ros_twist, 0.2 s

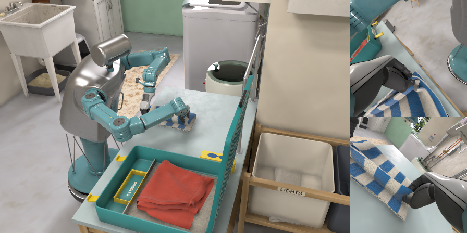R 624 -176 846, 3 15 -99, 17 97 15, 0, tips 18 43 122, 21 60 126, 4 55 124. L 415 -133 845, 4 27 -96, 17 95 27, 0, tips 18 -42 123, 21 -57 126, 4 -54 124. Base. Camera 834 -1613 1893, -15 81 -57, 99 15 -4

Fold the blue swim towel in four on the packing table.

right_twist: {linear: {x: 0.010, y: 0.019, z: -0.016}, angular: {x: 0.04, y: 0.00, z: 0.00}}
right_gripper: {position: 0.000}
right_thumb: {thumb_x: 0.000, thumb_y: 0.000, thumb_z: 0.000}
right_index: {index_x: 0.000, index_y: 0.000, index_z: 0.000}
right_middle: {middle_x: 0.000, middle_y: 0.000, middle_z: 0.000}
left_twist: {linear: {x: 0.006, y: 0.019, z: -0.015}, angular: {x: 0.00, y: 0.00, z: 0.00}}
left_gripper: {position: 0.000}
left_thumb: {thumb_x: 0.000, thumb_y: 0.000, thumb_z: 0.000}
left_index: {index_x: 0.000, index_y: 0.000, index_z: 0.000}
left_middle: {middle_x: 0.000, middle_y: 0.000, middle_z: 0.000}
cmd_vel: {linear: {x: 0.000, y: 0.000}, angular: {z: 0.00}}
